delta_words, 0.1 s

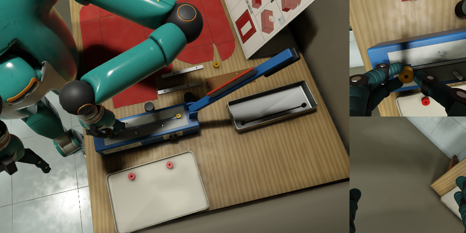R -360 544 50, -23 88 -42, 52 48 71, 126, tips 0 -75 146, 12 74 147, -12 74 147. L -225 731 226, 0 100 -1, 100 0 2, 11, tips 0 15 145, 12 -13 146, -12 -13 146. Base. Camera 829, -4 94 34, 100 5 0

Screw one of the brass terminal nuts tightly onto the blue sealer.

R right 0 L near 1 cw 27 close 11t500490497i500508497m500507498 B500500500
